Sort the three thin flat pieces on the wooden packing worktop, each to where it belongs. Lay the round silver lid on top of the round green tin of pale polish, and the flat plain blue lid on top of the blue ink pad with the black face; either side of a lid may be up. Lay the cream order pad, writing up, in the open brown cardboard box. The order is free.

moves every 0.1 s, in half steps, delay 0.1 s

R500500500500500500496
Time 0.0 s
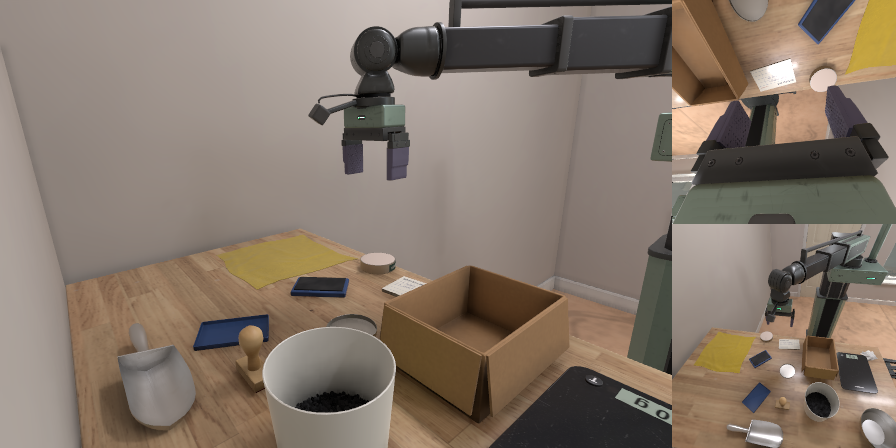C517 R516528408500600500438500578094e541479410

R485500493500504504500
R465500484497508512500
R445498475496514518500
R430496470494518524500
R423494467492520527500
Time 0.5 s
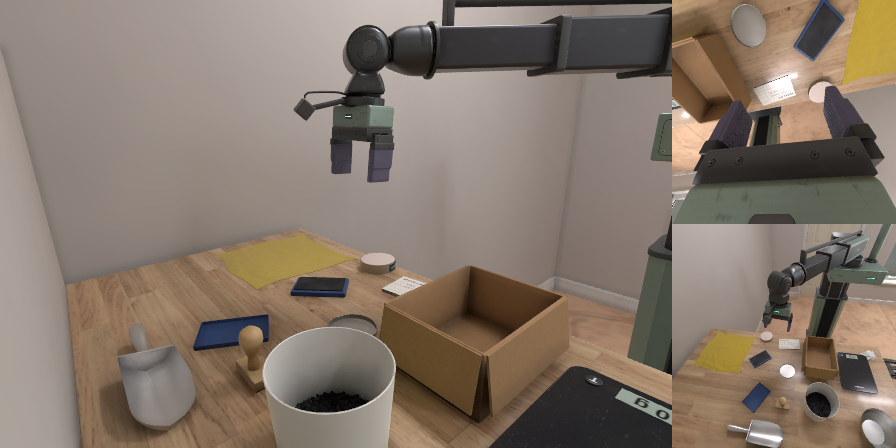C517 R505528403487599498446495584090e536479407

R419490465492520527500
R419488465492520527500
R421486466490518526500
R421484466488518525500
R419484465488520521500
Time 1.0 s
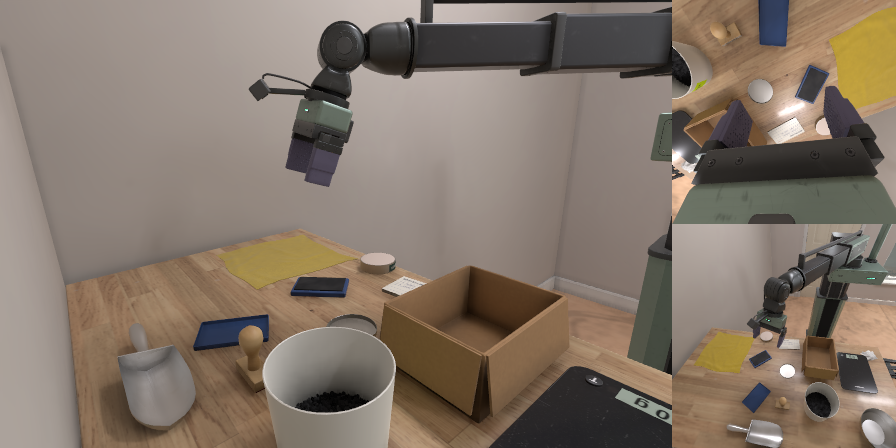C517 R481524393462592493466493594090e526479400

R414490463489520515500
R411496459489522506500
R422498464490520502500
R441498475494514499500
R467498485496508500500
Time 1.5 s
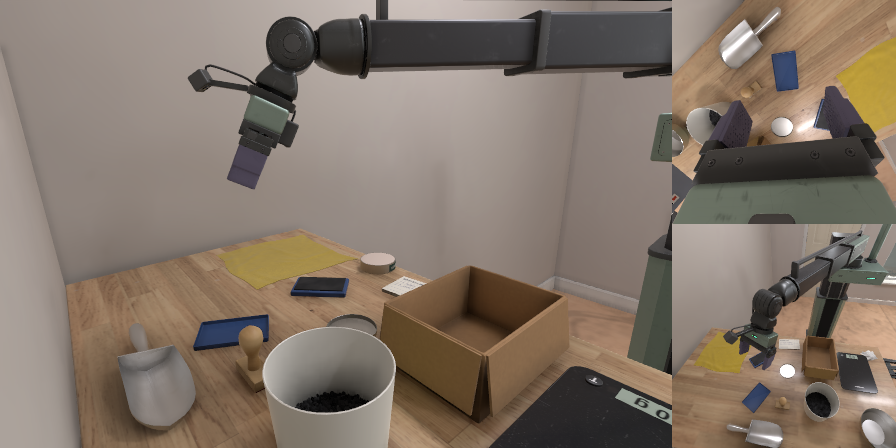C517 R461523384457590493483499598090e508479391

R487498494
R498500499
hold
hold
R500504500
R500512500e498512499
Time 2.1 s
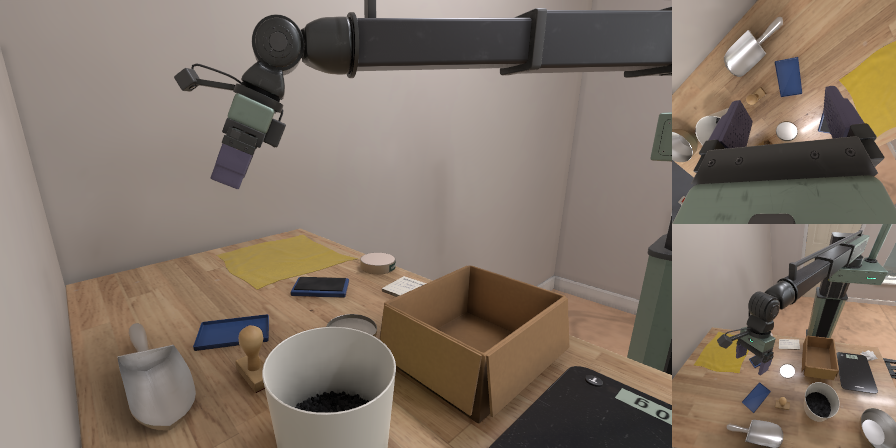C517 R460523383457590493483500599090e506479391

R500522500e498522499
R500532500e498530499
R500540500e498538499
R500550500e496542498
R498558499e492544499
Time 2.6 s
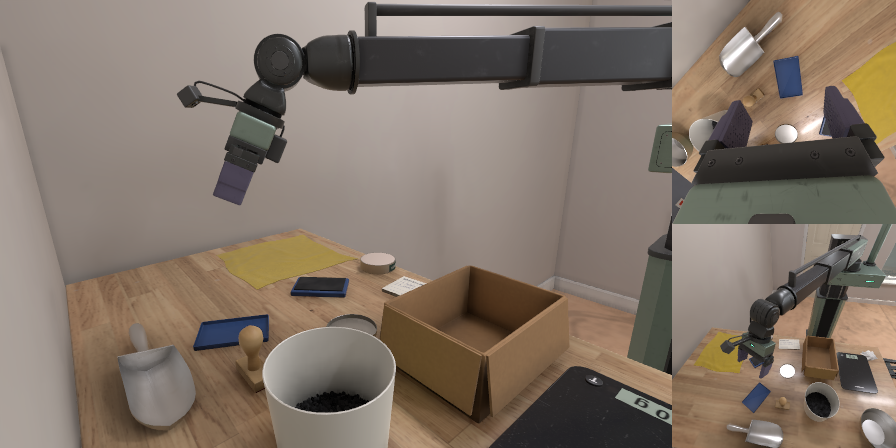C517 R461532383457590493483500599090e506488391

R498556499e494544499
R500556500e496544498
R502554501e500544500
R500554500e500544500
R500556500e498542499
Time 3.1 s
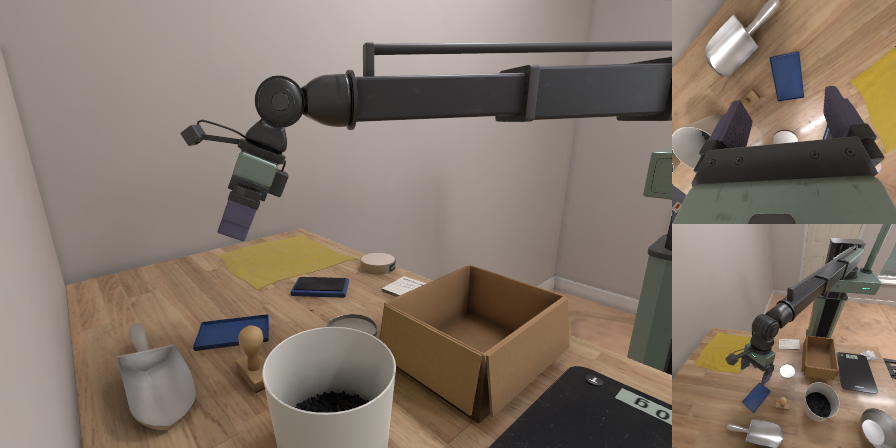C517 R460544383458590493483500599090e506501391

R500556500e498544499
R500554500e498544499
R500554500e500544500
R500554500e498544499
R500556500e498542499
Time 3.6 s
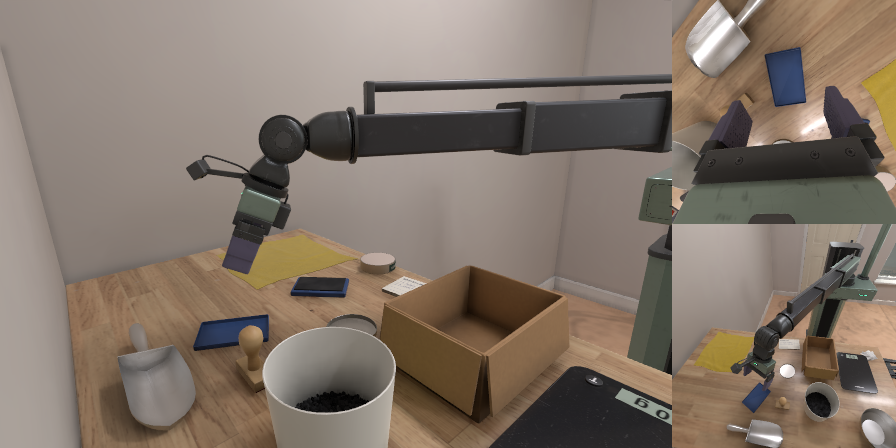C517 R460556383458590493483500599090e506513391

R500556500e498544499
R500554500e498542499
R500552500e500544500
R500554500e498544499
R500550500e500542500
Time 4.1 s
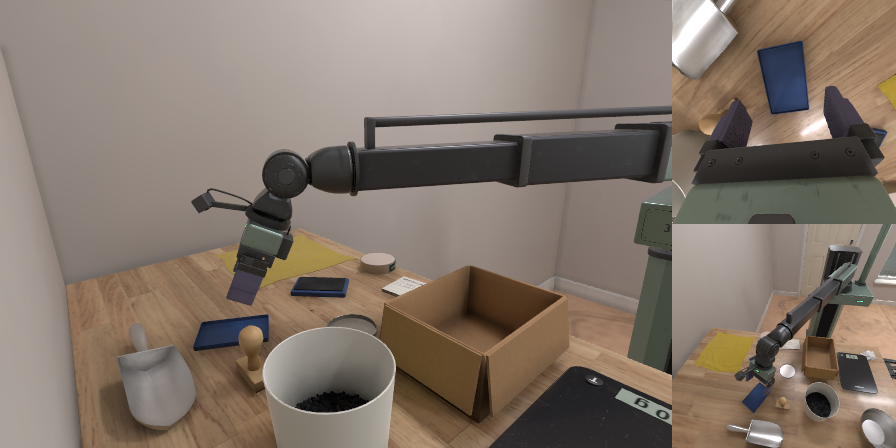C517 R460569383458590493483500599090e506526391

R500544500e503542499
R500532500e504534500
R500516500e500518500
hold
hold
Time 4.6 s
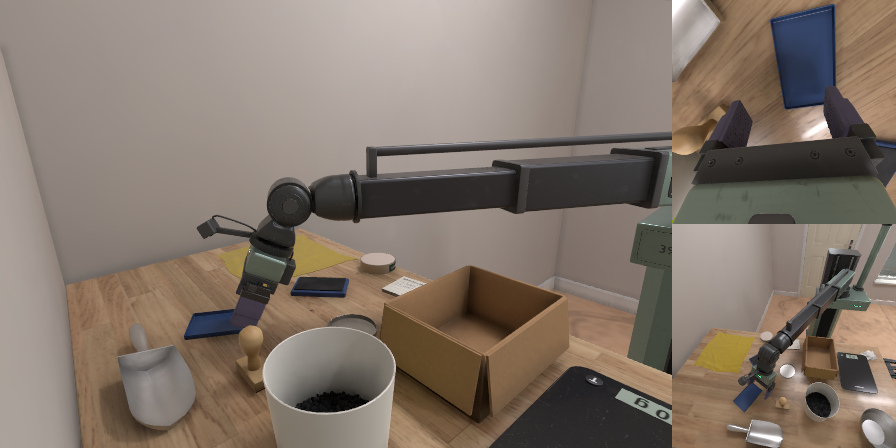C517 R460577383456590493483500599090e506533391

R500500500
B500493500
B500478500
B499464500
B499458500
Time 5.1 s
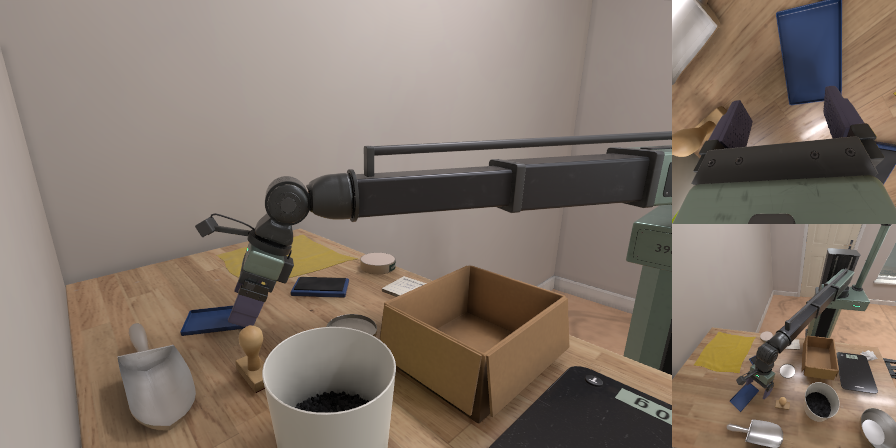C517 R457577388456590493483500599090e501533398

B499461500
B499474500
hold
hold
hold
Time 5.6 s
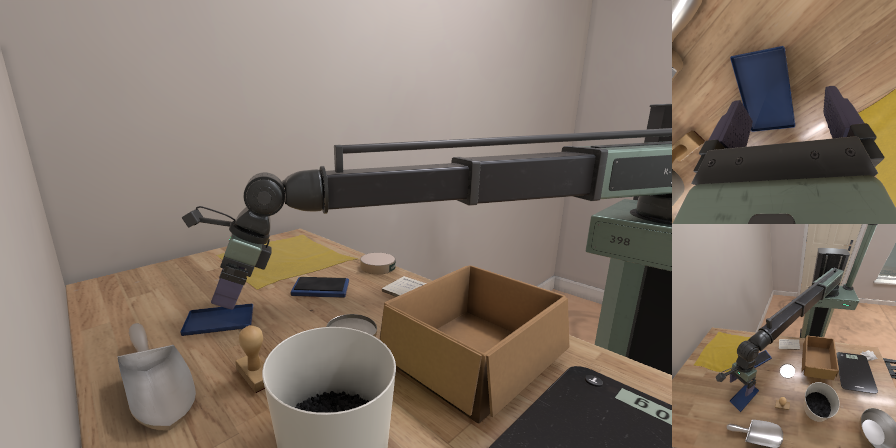C517 R448577399457590492483500599090e494533407

hold
hold
hold
hold
R506504487500500496500
R511506476501502492500
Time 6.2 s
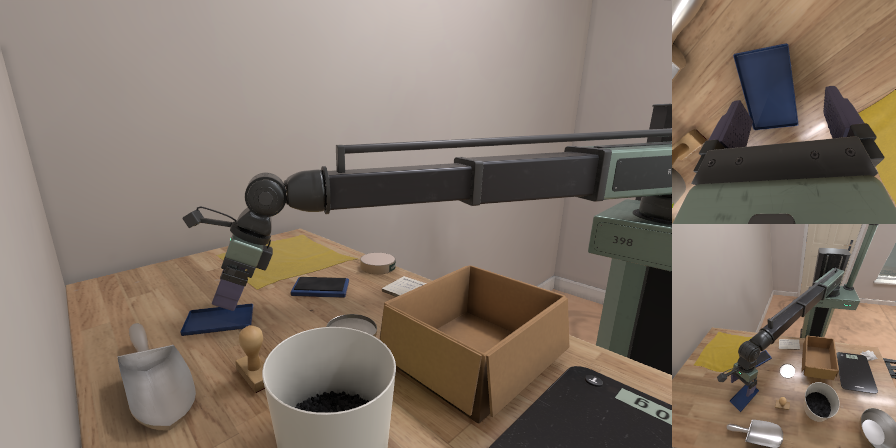C517 R449577399457590493483500599090e494533406

R512506475502502490500
R509506480501500492500
R505504489
R502502496501500498500
hold
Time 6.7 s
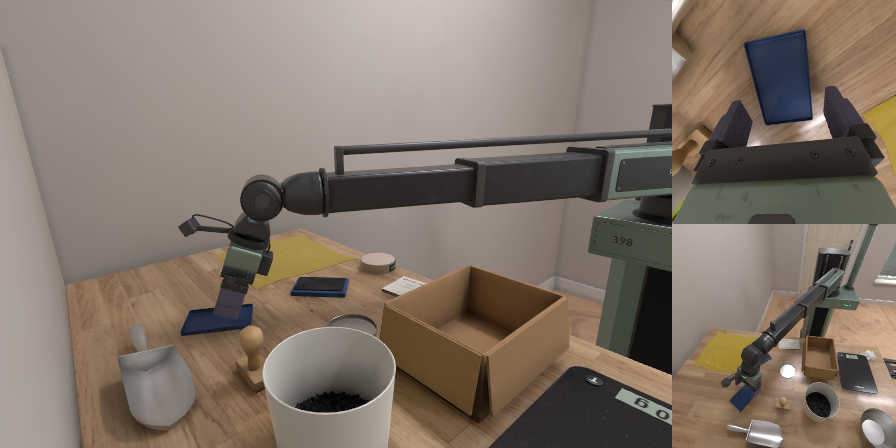C517 R451578393463593494484500599090e494533401

hold
R500504500
R500516500e500516500
R500528500e500528500
R500532500e500530500
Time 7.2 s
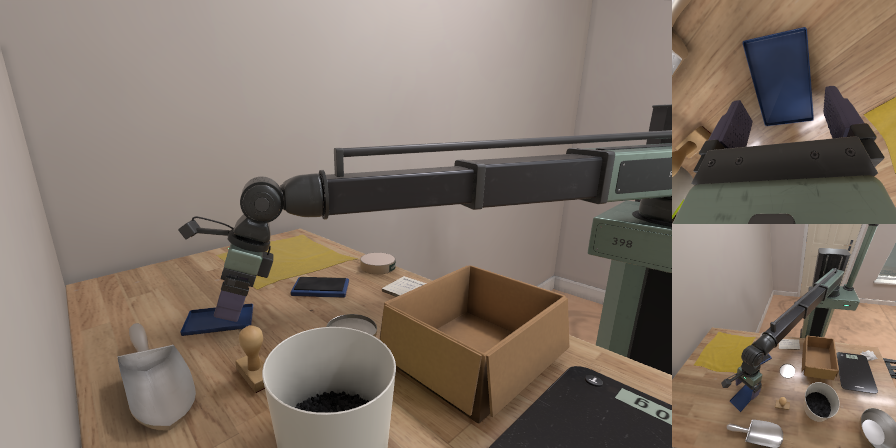C517 R451581393463593494484500599090e494536401

R500522500e500522500
hold
hold
R500498500
hold
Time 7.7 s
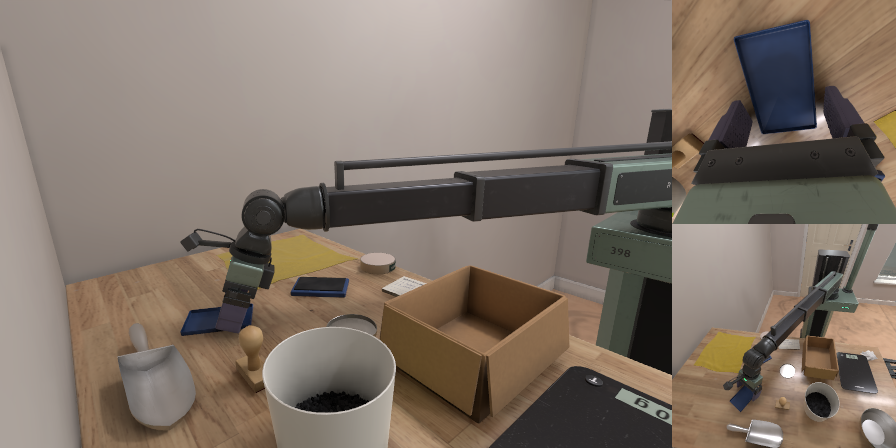C517 R451584393463593494484500599090e494539401

hold
R500500500500500500479
hold
hold
hold
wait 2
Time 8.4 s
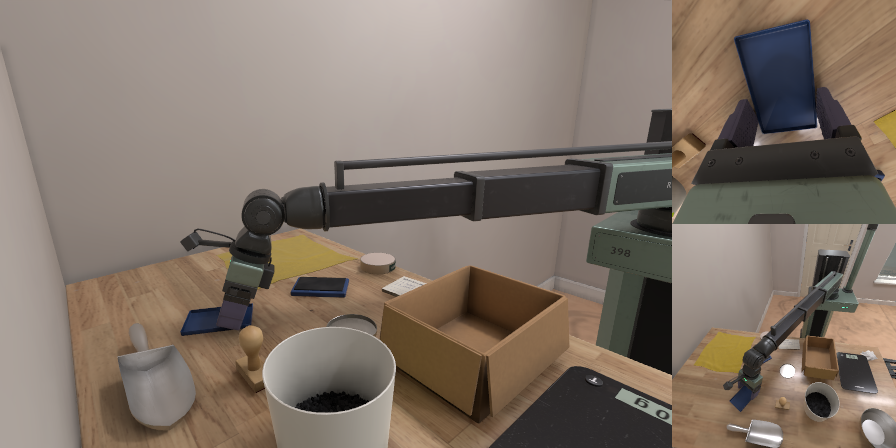C517 R451584393463593494484500599073e494539401

hold
R500500500500500500494
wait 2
R500494500
R500482500e500482500
R500468500e500468500
R500464500e500464500
R500474500e500474500
R500490500e500490500
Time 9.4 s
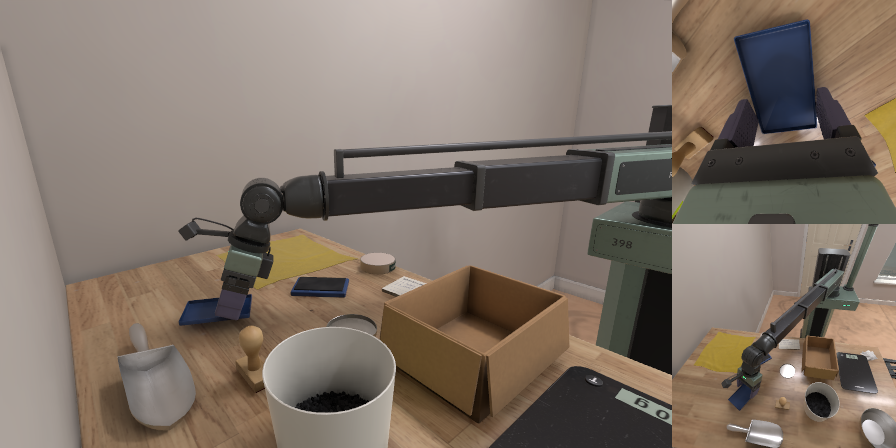C517 R451577393463593494484500599073e494532401

hold
hold
hold
R526500516500506500500
R556500532500512500500
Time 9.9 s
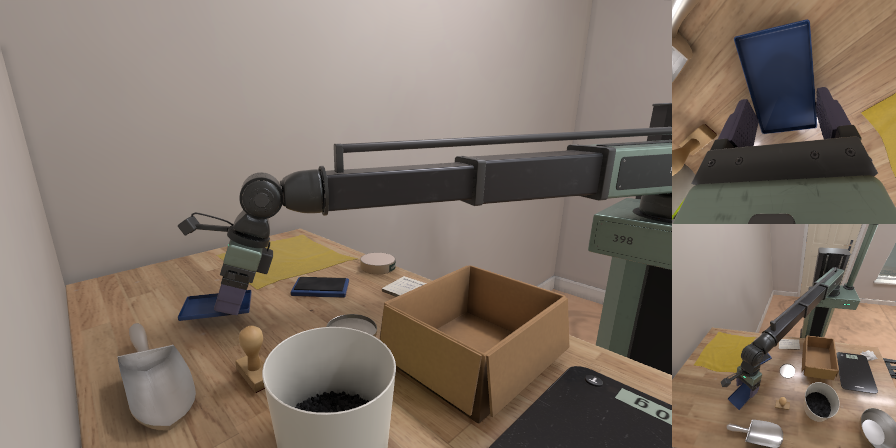C517 R455578396463593495487500599073e496532402

R579498545500514500500
R589500551500516500500
R595500556500518500500
R595500556501520498500
R593500556501520498500
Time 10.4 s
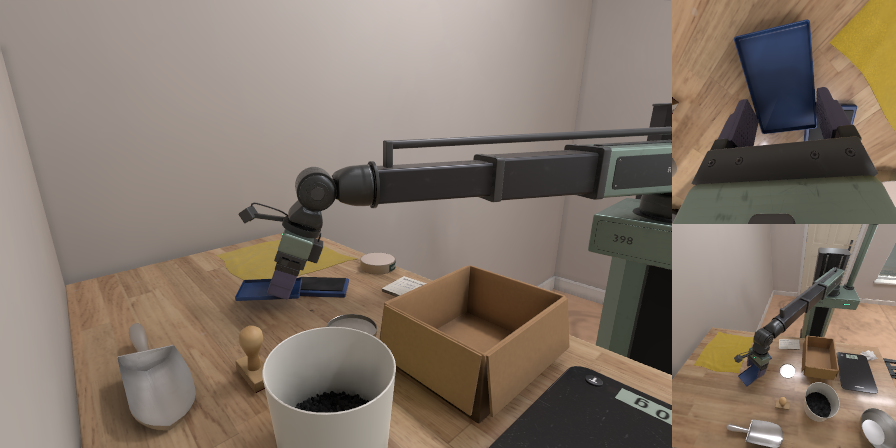C517 R477577409462593501502500600073e520532412

R590500554500518500500
R575500543500514500500
R553502528501510498500
R526502516501506498500
hold
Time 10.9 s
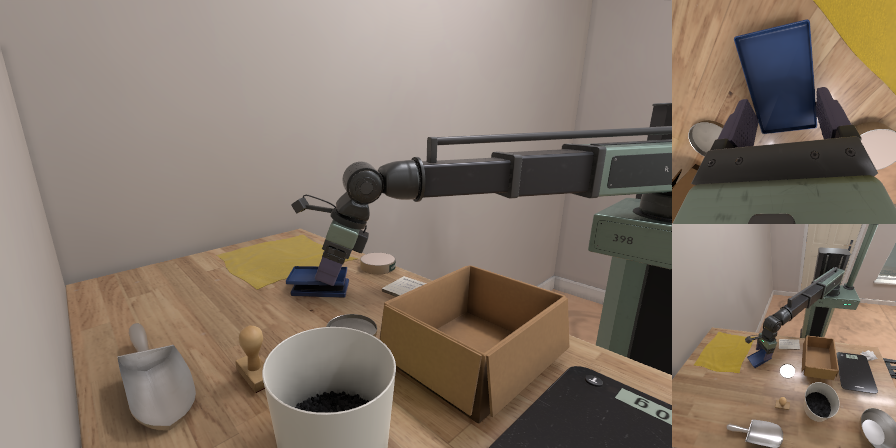C517 R494577419463593505513500599073e537532420

R500500500
hold
hold
hold
R500504500
R500514500e499514502
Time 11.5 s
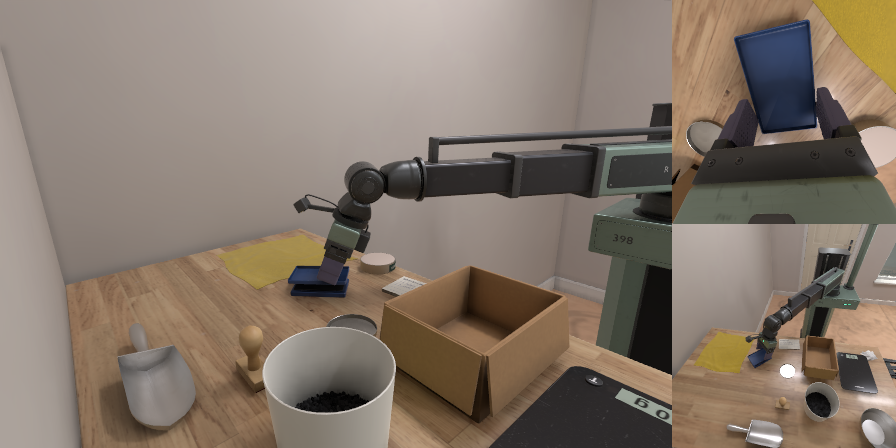C517 R494578419463593505514500599073e537532420

R500520500e499520502
R500518500e500518500
hold
R500500500
hold
